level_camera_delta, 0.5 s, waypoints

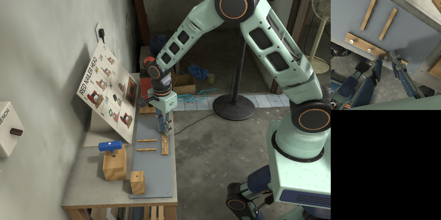R -36 740 777, 0 100 0, -70 0 72, 23. Base. Camera 783, -3 64 77, 100 4 0

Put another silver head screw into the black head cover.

R500501500500499500477 B500500500
